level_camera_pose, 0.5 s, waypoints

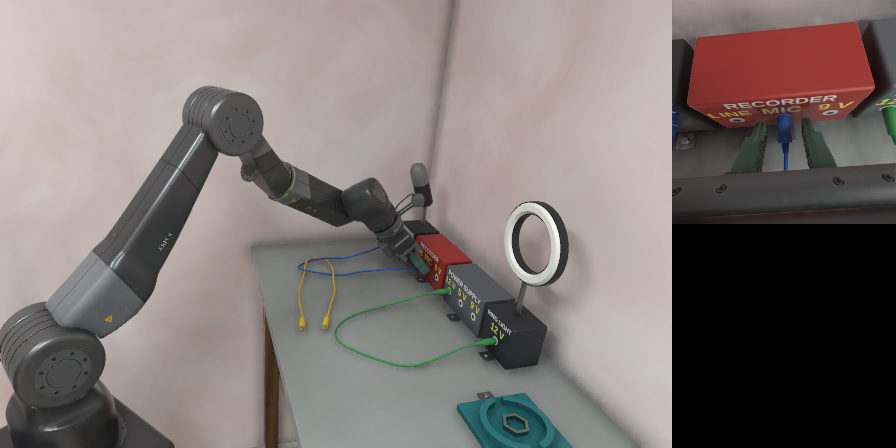R 224 509 1000, 63 76 17, 27 0 -96, 36. Base. Camera 1373, 2 39 92, 100 -6 0
R556627500563576517527500404036 B500500500

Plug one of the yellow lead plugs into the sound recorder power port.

R537614488564575484476500403036
